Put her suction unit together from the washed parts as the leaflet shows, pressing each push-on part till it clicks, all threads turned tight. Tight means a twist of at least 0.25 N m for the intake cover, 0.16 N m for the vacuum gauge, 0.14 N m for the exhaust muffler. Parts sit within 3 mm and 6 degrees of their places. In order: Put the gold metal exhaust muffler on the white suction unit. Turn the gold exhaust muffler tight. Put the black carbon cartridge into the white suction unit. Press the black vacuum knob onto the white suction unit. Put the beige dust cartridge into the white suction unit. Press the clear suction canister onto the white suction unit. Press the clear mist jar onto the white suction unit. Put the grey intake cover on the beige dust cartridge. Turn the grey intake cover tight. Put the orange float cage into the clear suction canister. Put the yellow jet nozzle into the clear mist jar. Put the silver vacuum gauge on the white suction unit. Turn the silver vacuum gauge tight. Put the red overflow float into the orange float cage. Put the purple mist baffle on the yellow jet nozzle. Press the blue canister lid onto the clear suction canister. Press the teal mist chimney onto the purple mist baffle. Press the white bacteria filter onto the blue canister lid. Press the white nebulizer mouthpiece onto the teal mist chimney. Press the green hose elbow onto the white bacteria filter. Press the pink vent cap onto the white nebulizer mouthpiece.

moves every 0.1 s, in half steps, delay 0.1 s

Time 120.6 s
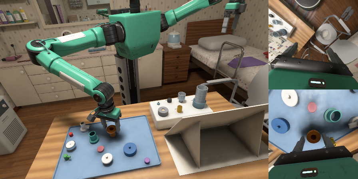C532 R465633371500600500407500537063e389544413 L628545456500600501579499562110e645504547

hold
hold
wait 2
R501494502
R503482503
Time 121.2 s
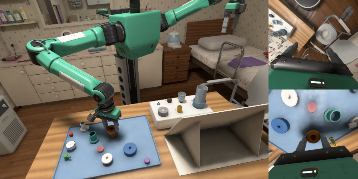C532 R465632371500600500407500537049e389544413 L628545456500600501579499562110e645504547

R515454506
R534430511
R565418517e530478476
R593418523e556466455
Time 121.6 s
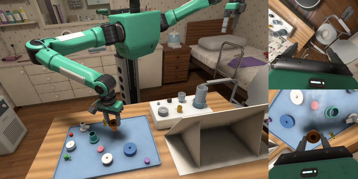C532 R472619373500600500407500537049e390542412 L628544456500600501579499562110e645504547

R612424528
R619432530
R622440530
R623444532e604454447
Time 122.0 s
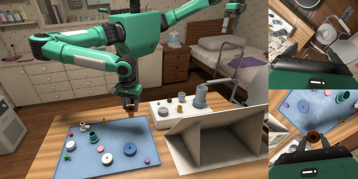C532 R497604378500600500407500537049e407534400 L629545456500600501579499562110e644504547

R626448532e613452452
R629452532e621456459
R630456534e624462466
R627458533e625464476
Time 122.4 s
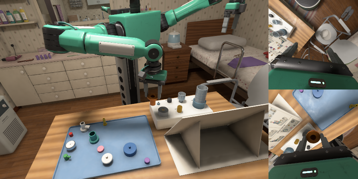C532 R524593385500600500407500537049e432524392 L629545456500600501579499562110e645504547

R626460532e627468485
R629462532e630474492
R630466534e632476501
R630470534
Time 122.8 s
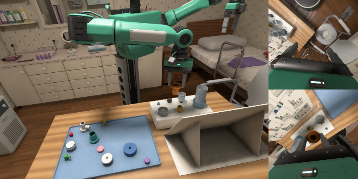C532 R552585392499600500407499537049e460518390 L629545456500600501579499562110e645504547

R625474530
R615480528
R590492522
R562504517
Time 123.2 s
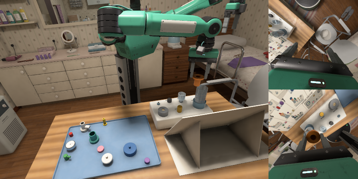C532 R576580398499600500407499537049e484517394 L629545456500600501579500562110e645504547

R529514507
R508516501
R497512500
hold
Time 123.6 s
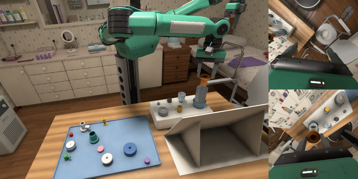C532 R581583399500600500407500537049e488518395 L629545456500600501579500562110e645504547

hold
hold
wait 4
R494502499
hold
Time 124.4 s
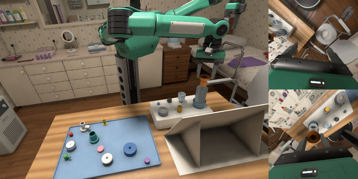C532 R580583399500600500407500537049e487518395 L629545456500600501579500562110e645504547

hold
hold
R497506503
R497512503
R496522501
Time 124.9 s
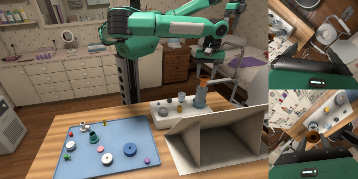C532 R580584399500600500407500537049e487519395 L629545456500600501579500562110e645504547

R497530500
R498534501
R498534501
R497534503
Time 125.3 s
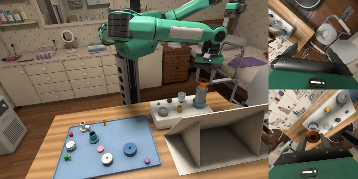C532 R580590399500600500407500537049e488522394 L629545456500600501579500562110e645504547

R497532503
R498522501
R498514501
R498508501
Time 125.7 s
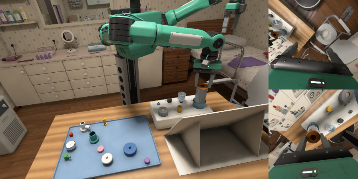C532 R580596399500600500407500537049e488525394 L629545456500600501579500562110e645504547

hold
hold
R497504500500500500513
hold
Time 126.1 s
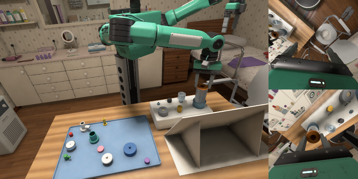C532 R580596399500600499407500537062e488525394 L629545456500600501579500562110e645504547

hold
R497500503
R497498503
R498494501
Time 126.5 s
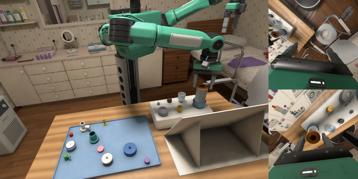C532 R580596399500600500407500537062e488525394 L629545456500600501579500562110e645504547

R494488499
R479474499500498500500
R456462500500496500500e459474494
R421468497502492499500e427474487
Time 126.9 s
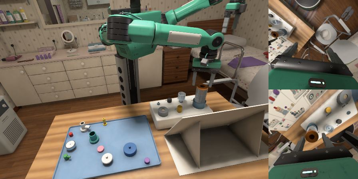C532 R576591399500600499407500536062e483521393 L629545456500600501579500562110e645504547

R391484496502490499490
R373500492500488500500
R370514492501486502488
R371522493501486502500
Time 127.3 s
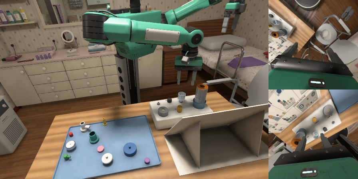C532 R551590397501600500404501527040e459520390 L629545456500600501579500562110e645504547

R371528493501486502490
R371530493498484501500e381520512
R370534495498482501500e380522520
R373536495501482502500e381530527
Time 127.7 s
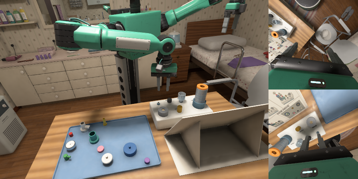C532 R524596395501600499401501516030e432525392 L629545456500600501579500562110e645504547

R374538494501484502500e380536536
R374542494501484502500e384538545
R377542494500484500497e385542555
R377542494498484501500e391546562
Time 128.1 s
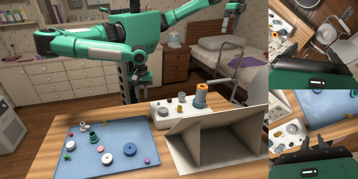C532 R497605393501600500400501504027e405534402 L629545456500600501579500562110e645504547

R377544497498484501500e394542573
R378548496498486501500
R381548496500488500500
R385550495501488502500
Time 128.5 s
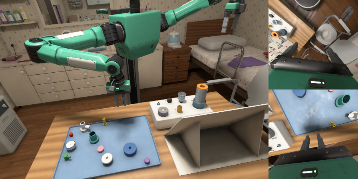C532 R471614391501600500400501493027e383544419 L628545456500600501579500562110e645504547

R394552496500488503500
R412546496498492501500
R438540499498494501500
R467530501
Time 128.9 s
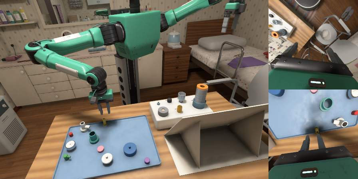C532 R453624390501600500401501486027e372549433 L628545456500600501579499562110e645504547

R488522502
hold
R500504503
R500500503
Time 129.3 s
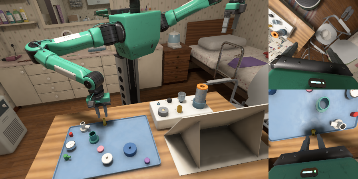C532 R451627390500600500401500486027e372549434 L629545456500600501579499562110e645504547

hold
hold
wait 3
R504500505
hold
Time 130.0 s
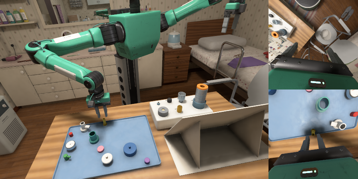C532 R451627390500600500401500486027e372549434 L628545456500600501579499562110e645504547

hold
R501500502
hold
R500502503
R500508503
R498516501
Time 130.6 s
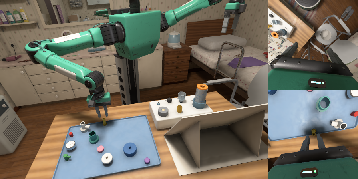C532 R451627390500600500401500486027e372549433 L628545456500600501579499562110e645504547

R498526501
R498534501
R498530501
R500522503
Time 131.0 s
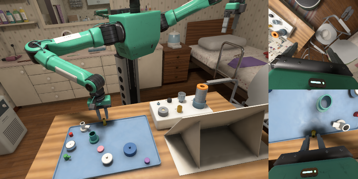C532 R451633390500600500401500486027e373548431 L628545456500600501579499562110e645504547

R501510502
hold
hold
R500500503500500500482
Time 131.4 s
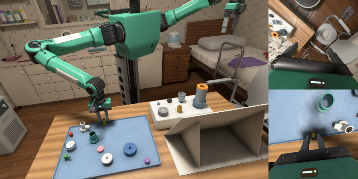C532 R451635390500600500401500486027e374548431 L628545456500600501579499562110e645504547

hold
hold
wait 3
R501494502
R503486503
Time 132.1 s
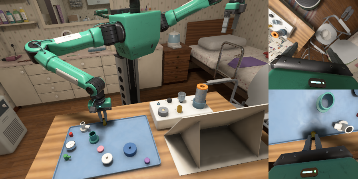C532 R451635390500600500401500486013e374548431 L628545456500600501579499562110e645504547

R515468506500496500500
R532452508500492500500
R561444512500486500500
R591442517500480500500
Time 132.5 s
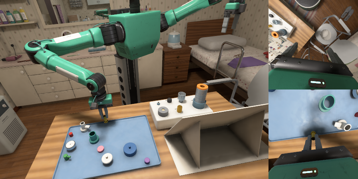C532 R456627391500600500402500482013e376547428 L628545456500600501579499562110e645504547

R609444520500474500500
R617450521500472500500
R621454523502470499500
R620458524502468499500e604460416
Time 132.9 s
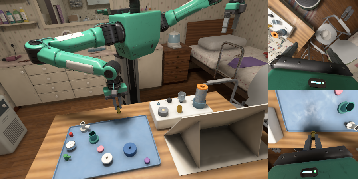C532 R479615395500600500407500463013e392542410 L629545456500600501579499562110e645504547

R620460524500468500500e609456422
R621462523499468498500e617458431
R623466524500466497500e623460442
R624466523502466499500e629464450
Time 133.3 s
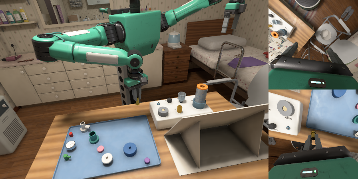C532 R505607400500600500419500442013e417533396 L629545456500600501579499562110e645504547

R624468523500468500500e631472458
R624470523499468498500e630474470
R623474524499470498500e627478479
R621476523500472497500e625480489
